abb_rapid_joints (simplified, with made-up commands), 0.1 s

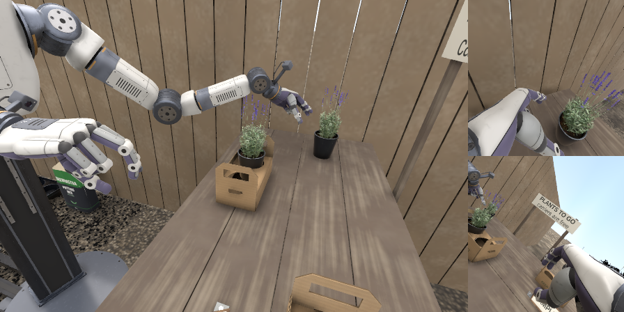R joints 68 28 -82 118 12 -54 65, 531 82 1033, 42 35 -84, 65 53 54, 46, tips 15 17 124, 24 78 125, 6 77 125, -10 40 66, -22 39 60. L joints 27 38 30 67 2 -55 75, 572 766 960, 71 8 -70, 12 -99 0, 96, tips 15 12 123, 24 -106 124, 7 -107 126, -10 -40 66, -21 -39 59. Torso joints 722. Base. Camera 851 -52 1241, -52 71 -48, 80 60 2
T_ROB_R: MoveAbsJ [67.8,28.5,-81.7,118.2,12.5,-54.1,65.2], v10, fine, tool0;
T_ROB_R: g_MoveTo 45.7;
T_ROB_R: Set_thumb [15.4,16.6,124.3];
T_ROB_R: Set_index [23.5,77.5,125.4];
T_ROB_R: Set_middle [6.1,77.0,125.5];
T_ROB_R: Set_ring [-9.6,40.1,66.2];
T_ROB_R: Set_little [-21.6,39.3,59.9];
T_ROB_L: MoveAbsJ [27.0,38.1,30.1,66.7,1.9,-55.3,74.6], v10, fine, tool0;
T_ROB_L: g_MoveTo 96.0;
T_ROB_L: Set_thumb [14.7,12.1,123.0];
T_ROB_L: Set_index [23.8,-105.9,124.2];
T_ROB_L: Set_middle [6.5,-106.6,125.7];
T_ROB_L: Set_ring [-9.6,-40.3,65.6];
T_ROB_L: Set_little [-21.4,-39.4,59.5];
Set_torso [722.0];
Set_base [0.0,0.0,0.0];

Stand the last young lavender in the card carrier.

T_ROB_R: MoveAbsJ [67.9,28.4,-81.7,118.0,12.5,-54.0,65.2], v10, fine, tool0;
T_ROB_R: g_MoveTo 45.9;
T_ROB_R: Set_thumb [15.6,16.6,124.4];
T_ROB_R: Set_index [23.5,77.2,125.7];
T_ROB_R: Set_middle [6.4,76.8,124.8];
T_ROB_R: Set_ring [-9.6,40.1,66.3];
T_ROB_R: Set_little [-21.0,39.2,59.7];
T_ROB_L: MoveAbsJ [29.7,37.8,28.5,62.1,0.3,-52.5,75.2], v200, fine, tool0;
T_ROB_L: Set_thumb [14.8,12.3,123.3];
T_ROB_L: Set_index [23.7,-105.4,124.3];
T_ROB_L: Set_middle [6.5,-106.8,125.7];
T_ROB_L: Set_ring [-9.7,-40.2,65.2];
T_ROB_L: Set_little [-20.8,-39.4,59.0];
Set_base [-0.2,0.0,0.0];
